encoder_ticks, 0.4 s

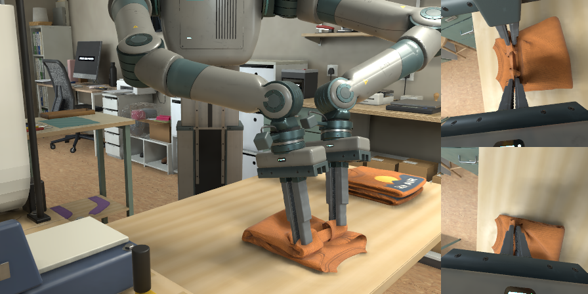R joints 65 -6 -85 53 -120 68 -72, 694 154 41, 18 16 -97, -71 -66 -24, 6. L joints 72 45 -105 106 47 -59 28, 618 246 41, 35 -3 -94, -71 -66 -24, 5. Torso joints 842. Base. Camera 1432 -38 388, -97 5 -23, 5 100 0
2785,1978,1085,2653,687,2823,1234,6,2862,2563,854,3254,2582,1372,2363,5,842,0,0,2048

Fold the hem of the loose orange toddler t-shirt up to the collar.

2792,1937,1092,2569,702,2810,1190,39,2868,2567,856,3235,2600,1387,2337,39,842,0,0,2048
